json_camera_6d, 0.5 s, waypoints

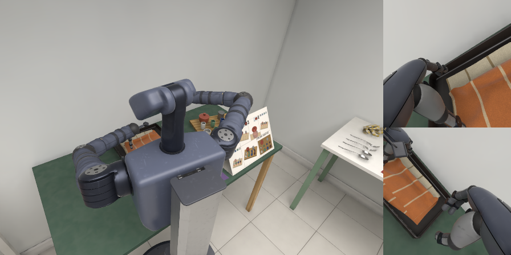R -136 -49 1340, -8 79 60, -83 -39 40, 41, tips 15 19 125, 24 75 125, 6 75 125, -10 40 66, -21 39 60. L -414 87 1356, -16 73 67, 68 57 -45, 96, tips 15 13 123, 24 -105 124, 6 -107 125, -10 -40 66, -22 -39 59. Base. Camera 1760, 7 -80 -59
{"right": {"position": [-0.136, -0.049, 1.340], "rotation": [-0.550, 0.467, -0.693, -0.831, -0.390, 0.397], "gripper": 0.041, "thumb": [0.015, 0.019, 0.125], "index": [0.024, 0.075, 0.125], "middle": [0.006, 0.075, 0.125], "ring": [-0.010, 0.040, 0.066], "little": [-0.021, 0.039, 0.060]}, "left": {"position": [-0.414, 0.087, 1.356], "rotation": [0.710, -0.381, 0.592, 0.685, 0.570, -0.454], "gripper": 0.096, "thumb": [0.015, 0.013, 0.123], "index": [0.024, -0.105, 0.124], "middle": [0.006, -0.107, 0.125], "ring": [-0.010, -0.040, 0.066], "little": [-0.022, -0.039, 0.059]}, "base": [0.000, 0.000, 0.000]}

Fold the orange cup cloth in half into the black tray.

{"right": {"position": [-0.137, -0.049, 1.340], "rotation": [-0.550, 0.467, -0.692, -0.831, -0.390, 0.397], "gripper": 0.041, "thumb": [0.015, 0.019, 0.125], "index": [0.024, 0.075, 0.125], "middle": [0.006, 0.075, 0.125], "ring": [-0.010, 0.040, 0.066], "little": [-0.021, 0.039, 0.059]}, "left": {"position": [-0.419, 0.107, 1.340], "rotation": [0.785, -0.324, 0.528, 0.580, 0.682, -0.444], "gripper": 0.096, "thumb": [0.015, 0.013, 0.123], "index": [0.024, -0.105, 0.124], "middle": [0.006, -0.106, 0.125], "ring": [-0.010, -0.041, 0.065], "little": [-0.022, -0.039, 0.059]}, "base": [0.000, 0.000, 0.000]}
